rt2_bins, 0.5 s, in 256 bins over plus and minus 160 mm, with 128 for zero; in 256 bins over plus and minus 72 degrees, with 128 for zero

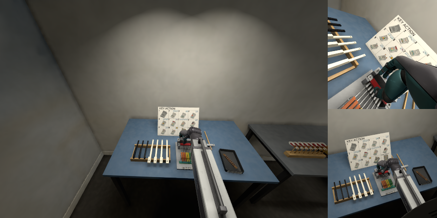R 668 31 135, -1 0 -100, 95 32 -1, 35, tips 15 22 122, 24 72 123, 6 73 123, -8 31 78, -18 32 70. Base. Camera 43 173 872, 83 2 -56, 3 -100 0

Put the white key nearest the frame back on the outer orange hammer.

0 112 157 128 129 128 163 160 128 128 128 128 128 128 128 128 128 128 128 128 128 128 128 128 128 128
